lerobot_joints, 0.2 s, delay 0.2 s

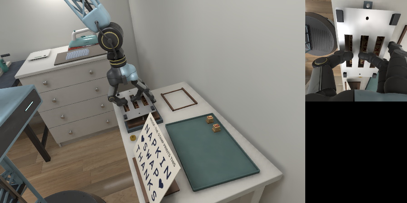R joints -55 31 -27 129 34 24 -13, 493 260 62, 4 1 -100, 97 22 4, 12, tips 0 -20 159, 30 98 176, 0 16 161, -30 95 176. Torso joints 487. Base. Camera 583 -400 502, 1 82 -57, 99 -9 -12
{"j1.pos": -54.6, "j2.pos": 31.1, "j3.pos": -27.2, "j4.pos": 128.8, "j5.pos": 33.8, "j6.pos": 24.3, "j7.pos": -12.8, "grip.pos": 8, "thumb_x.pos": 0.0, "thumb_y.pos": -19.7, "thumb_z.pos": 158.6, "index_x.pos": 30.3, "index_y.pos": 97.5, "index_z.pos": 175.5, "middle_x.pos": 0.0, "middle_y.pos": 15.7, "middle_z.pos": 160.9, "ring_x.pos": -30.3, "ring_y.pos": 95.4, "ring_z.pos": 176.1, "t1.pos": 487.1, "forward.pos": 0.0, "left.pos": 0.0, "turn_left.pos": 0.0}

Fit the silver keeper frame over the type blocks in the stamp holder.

{"j1.pos": -53.1, "j2.pos": 32.4, "j3.pos": -25.5, "j4.pos": 128.7, "j5.pos": 34.9, "j6.pos": 23.0, "j7.pos": -13.8, "grip.pos": 0, "thumb_x.pos": 0.0, "thumb_y.pos": -5.3, "thumb_z.pos": 149.7, "index_x.pos": 30.3, "index_y.pos": 97.2, "index_z.pos": 175.7, "middle_x.pos": 0.0, "middle_y.pos": -7.9, "middle_z.pos": 145.3, "ring_x.pos": -30.3, "ring_y.pos": 94.9, "ring_z.pos": 176.3, "t1.pos": 487.2, "forward.pos": -0.2, "left.pos": 0.1, "turn_left.pos": 0.0}
